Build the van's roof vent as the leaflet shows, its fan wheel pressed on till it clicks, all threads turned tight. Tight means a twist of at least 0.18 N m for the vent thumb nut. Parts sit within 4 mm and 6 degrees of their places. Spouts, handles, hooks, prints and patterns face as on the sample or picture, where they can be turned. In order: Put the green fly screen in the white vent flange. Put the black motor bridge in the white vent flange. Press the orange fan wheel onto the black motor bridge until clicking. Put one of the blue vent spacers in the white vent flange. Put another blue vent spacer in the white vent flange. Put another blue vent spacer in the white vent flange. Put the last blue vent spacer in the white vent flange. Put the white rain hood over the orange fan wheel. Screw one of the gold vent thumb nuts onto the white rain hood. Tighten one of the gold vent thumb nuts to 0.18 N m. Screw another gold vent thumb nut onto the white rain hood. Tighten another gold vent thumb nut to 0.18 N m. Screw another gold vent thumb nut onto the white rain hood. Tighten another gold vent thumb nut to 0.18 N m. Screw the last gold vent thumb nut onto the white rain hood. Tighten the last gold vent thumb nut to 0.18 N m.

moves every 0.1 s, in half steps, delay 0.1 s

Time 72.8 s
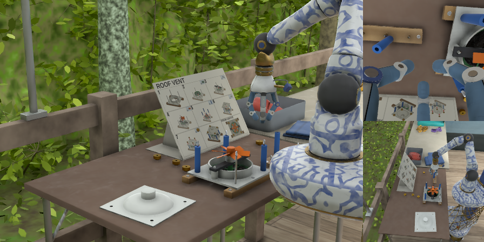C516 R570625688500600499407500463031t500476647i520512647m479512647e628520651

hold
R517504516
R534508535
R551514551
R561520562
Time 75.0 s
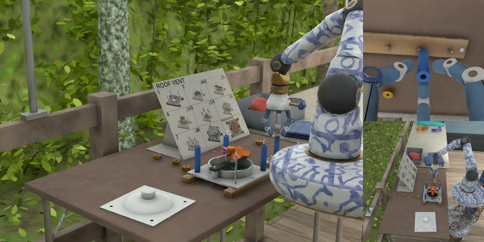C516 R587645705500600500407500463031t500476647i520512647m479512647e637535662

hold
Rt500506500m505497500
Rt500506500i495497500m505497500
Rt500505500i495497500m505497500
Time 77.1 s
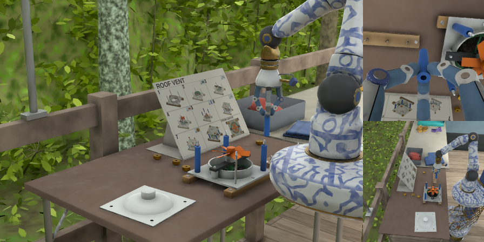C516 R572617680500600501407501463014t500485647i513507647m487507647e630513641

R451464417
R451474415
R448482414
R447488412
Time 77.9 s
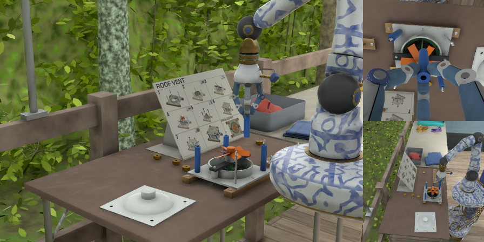C516 R549607643501600501407501463014t500485647i513507647m487507647e616503623

R463510442
R480522467
R492522488i493497497e478498491
R496510497
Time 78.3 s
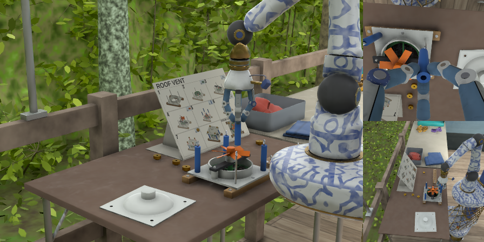C516 R542610630501600500407501463014t500485647i513507647m487507647e607501616

hold
hold
R500506500499500503500t500504499i495498498m506496497
R500514500500500504500
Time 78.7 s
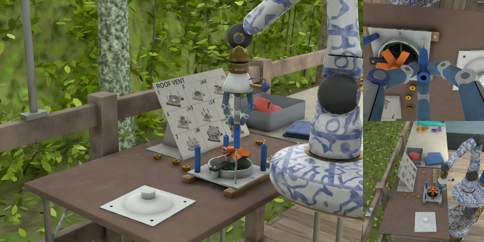C516 R542612630500600500407500463014t500485647i513507647m487507647e606501616

R498518501
R498518501t500504498
R500514500
R502514499
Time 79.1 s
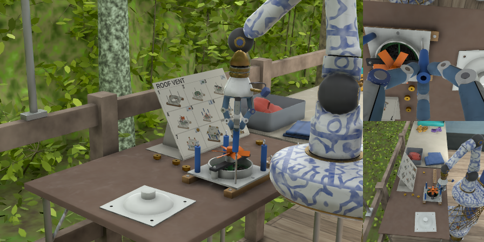C516 R541615630498600500407498463014t500486647i513507647m487507647e603501615

Rt500504498i494497497
Ri493497497m507495497
R504508500t500505498i493496497m508496497
hold
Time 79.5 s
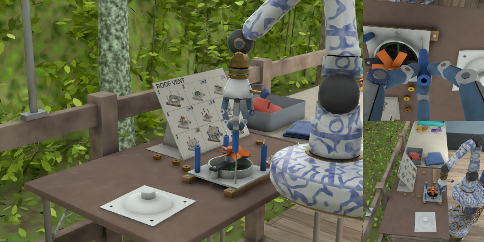C516 R541616630498600500407498463013t500486646i513507646m487508646e602501615

R504506500
R504498500
R504490498e507498486
R504484498e512498492
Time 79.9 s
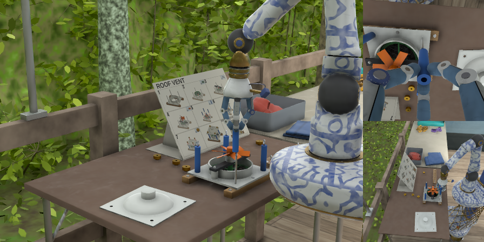C516 R541615630498600500407498463014t500486646i513507646m487508647e603501615

R502480499t500504498i493497497m507495496e517500503
R501486502t500503499i494498498m506496497e512500506
hold
hold
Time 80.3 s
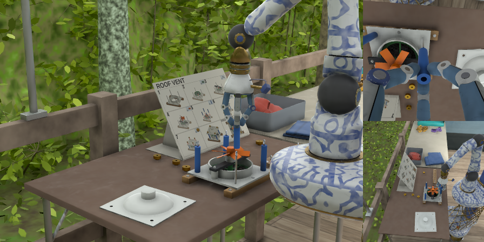C516 R541612630498600500407498463014t500485646i513507647m487508647e605500614

Rt500504498
hold
R503506501501500502500
R504514500503500505500
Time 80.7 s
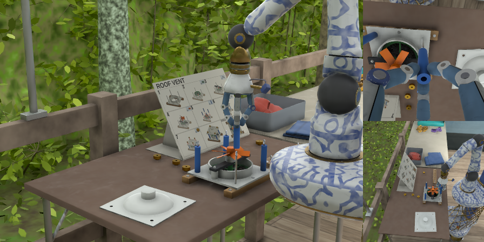C516 R541612630498600500407498463014t500485646i513507647m487508647e605500614

R504516498
R502516499
R500514500
R500512500
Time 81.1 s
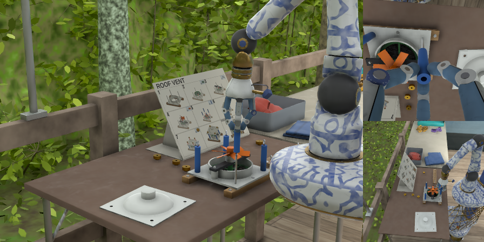C516 R542616630496600501407496463014t500485646i513507647m487508647e605500613

hold
hold
hold
R500514500e489502505
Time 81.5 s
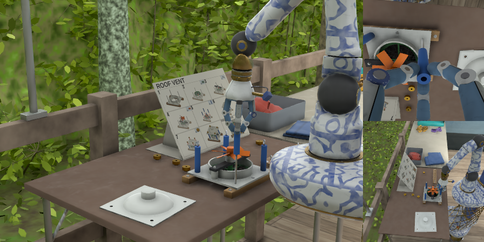C516 R542617630496600501407497463014t500485646i513507647m487507647e602500611

R498532501e482506528
R498546501e479512559
R499558503t500505498i493497496
R500562500503500501500i493496496m507495496
